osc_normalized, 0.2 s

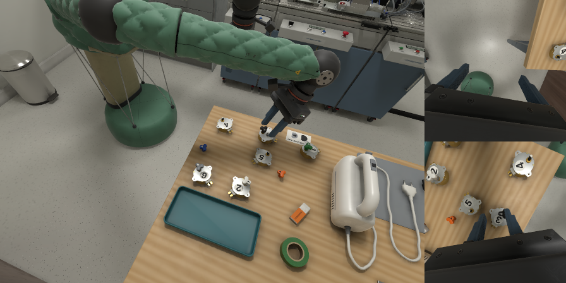R 976 -301 67, -25 -27 -93, -74 67 0, 40. L 767 -124 125, 0 0 -100, 0 -100 0, 110. Camera 1015 -765 560, -26 53 -81, 86 50 5

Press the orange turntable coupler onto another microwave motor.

[0.105, -0.107, 0.031, 0.025, -0.012, 0.496, 0.27, 0.000, 0.001, 0.000, 0.000, 0.000, 0.000, -1.00]
